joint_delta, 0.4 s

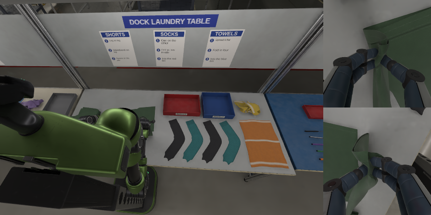R joints -2 -28 138 12 -72 162, 338 -193 224, -1 -1 -100, -94 -34 1, 0, tips 0 -18 143, 12 -3 144, -12 -3 144. L joints 3 -20 116 17 -59 154, 397 208 124, 0 0 -100, 94 -34 0, 1, tips 0 12 146, 12 -7 146, -12 -7 147. Torso joints 773. Base. Camera -121 -406 1248, 55 9 -83, 8 -100 -5

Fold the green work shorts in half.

R499515491499491503500t500519491i500487492m500485491 L500503497499500501499t500473485i500519490m500521490 B500500500
